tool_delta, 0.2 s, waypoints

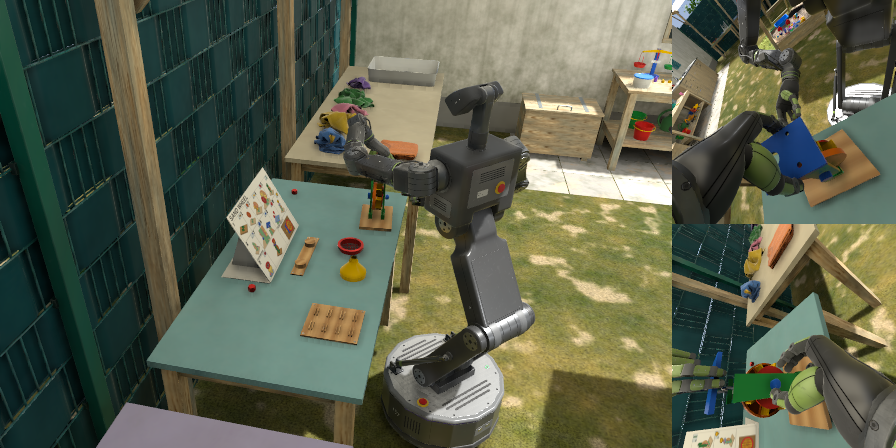R 319 1136 2150, -99 0 12, 10 50 86, 33, tips 15 23 124, 24 71 126, 7 71 125, -10 40 66, -22 39 59. L 206 1048 2179, -2 100 -2, -99 -1 13, 78, tips 15 -2 125, 23 -96 126, 7 -95 125, -10 -43 56, -22 -42 50. Base. Camera 1282, 1 52 86, 100 -2 0

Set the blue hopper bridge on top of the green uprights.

R500501500499499500499t500500500i500500500m500500500r500501499l500500500 L500501505500500501485t501476499i499512501m500512500r500500500l501501500 B500500500
